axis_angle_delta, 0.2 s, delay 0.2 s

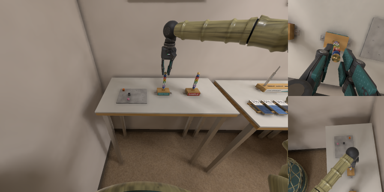R 801 -124 183, 0 0 -100, 6 100 0, 23. Camera 136 2 497, 78 2 -62, 3 -100 0

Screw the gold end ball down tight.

position: 0.0 -0.1 -0.1; rotation: 0.01 0.00 1.00 3.0; gripper: 0.0
